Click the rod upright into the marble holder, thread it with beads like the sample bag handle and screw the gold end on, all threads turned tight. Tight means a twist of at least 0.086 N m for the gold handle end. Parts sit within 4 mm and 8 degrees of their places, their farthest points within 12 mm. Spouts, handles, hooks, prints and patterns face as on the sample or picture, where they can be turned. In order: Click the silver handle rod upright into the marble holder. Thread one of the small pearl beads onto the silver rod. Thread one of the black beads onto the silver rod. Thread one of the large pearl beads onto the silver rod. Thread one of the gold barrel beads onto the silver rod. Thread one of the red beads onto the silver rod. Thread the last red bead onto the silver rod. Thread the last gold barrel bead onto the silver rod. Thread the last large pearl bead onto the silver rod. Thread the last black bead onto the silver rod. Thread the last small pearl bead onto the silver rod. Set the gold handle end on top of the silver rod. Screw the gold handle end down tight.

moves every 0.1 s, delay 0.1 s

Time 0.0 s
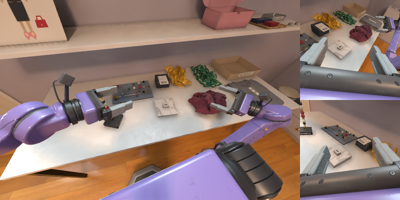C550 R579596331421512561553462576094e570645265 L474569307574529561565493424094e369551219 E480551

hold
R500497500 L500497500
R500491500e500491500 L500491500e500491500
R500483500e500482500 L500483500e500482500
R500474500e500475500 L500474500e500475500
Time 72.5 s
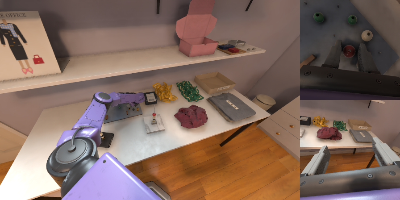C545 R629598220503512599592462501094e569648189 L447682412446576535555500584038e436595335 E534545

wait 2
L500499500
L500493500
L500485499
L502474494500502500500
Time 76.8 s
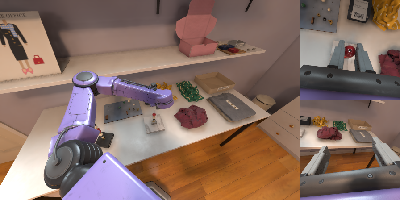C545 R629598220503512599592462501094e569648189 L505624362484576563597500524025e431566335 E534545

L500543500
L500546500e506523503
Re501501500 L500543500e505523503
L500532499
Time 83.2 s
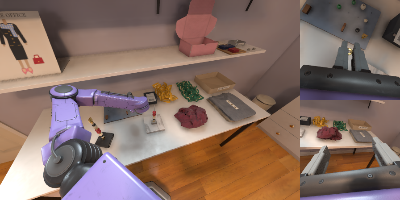C545 R629598220503512599592462501094e570648189 L470641365468577556586499550014e408575326 E534545

L548466468500514501500
L553467476499512500500
L556469482499511500500
L557472491499509500500
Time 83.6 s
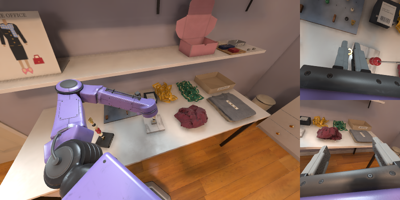C545 R629598220503512599592462501094e569648189 L484631354476576560593500537014e416571330 E534545

L554476497500508500500
L543482503500507499500
L530489505500506499500
L515495505
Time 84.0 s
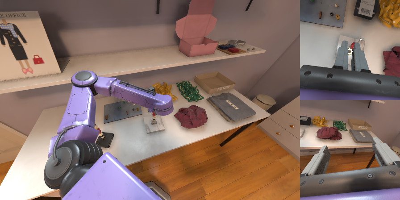C545 R629598220503512599592462501094e569648189 L504621353483577562596500526014e433564335 E534545

hold
hold
hold
hold
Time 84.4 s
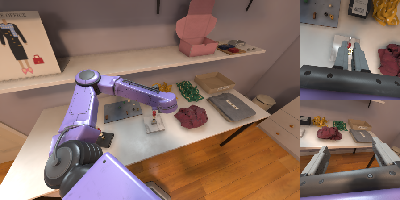C545 R629598220503512599592462501094e569648189 L507621354485577562597500524014e434564335 E534545

L498500506
L496500513
L494500520
L494500523
L495503518
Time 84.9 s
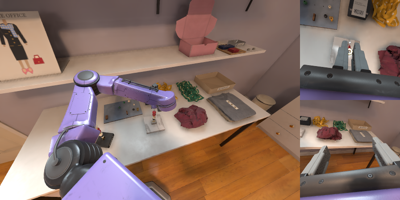C545 R629598220503512599592462501094e569648189 L506621357484577562597500524014e432565335 E534545

L498505510
L499508504
L500511501
L500521500
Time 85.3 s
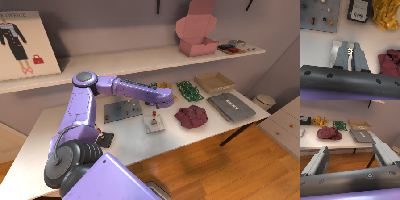C545 R629598220503512599592462501094e569648189 L505622362485577562597500524014e431566335 E534545

L500530500
L500538500
L500539500
L500531500
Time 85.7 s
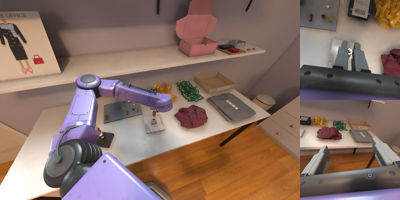C545 R629598220503512599592462501094e569648189 L505631362484577562597500524014e432570336 E534545

L500521499
L500510499
L500504499500500500516
L500501500
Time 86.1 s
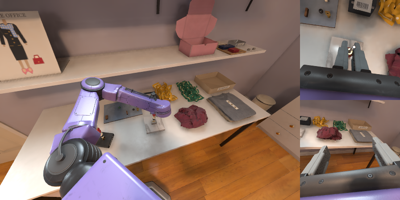C545 R629598220503512599592462502094e569648189 L505640362484577562597500524014e433574336 E534545

hold
hold
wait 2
L500499493
L499499485
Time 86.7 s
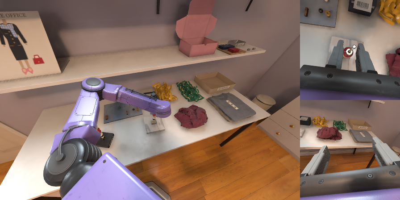C545 R629598220503512599592462501094e569648189 L505641362484577562597500524030e434574337 E534545

L496500475
L489501470e494501499
Re500500500 L475505478501498500500e482504496
L460510492501497500500
